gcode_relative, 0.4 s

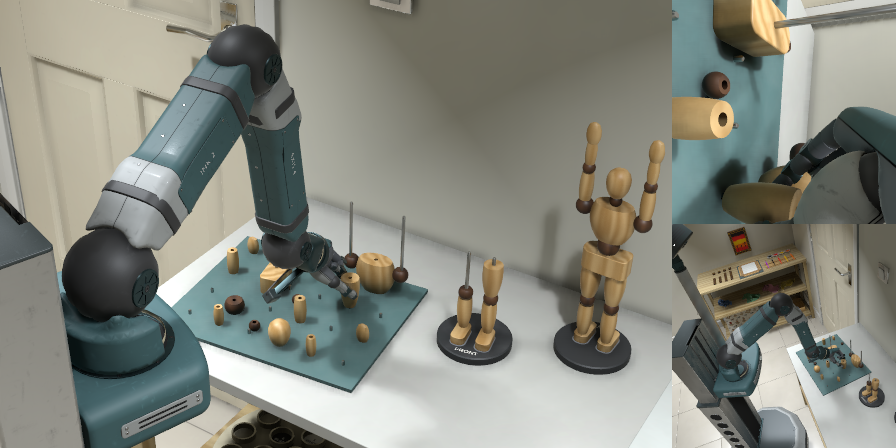R 579 196 59, 56 -29 -78, 46 89 0, 16, tips 15 24 124, 16 66 126, 7 44 69. Camera -395 -1052 1194, 51 67 -54, 80 -60 0

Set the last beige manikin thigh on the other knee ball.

G91 G1 X17.5 Y-27.3 Z70.8 A0.0 B0.0 C-3.4 S1.3
M100 (middle) 0.1 0.1 -3.7
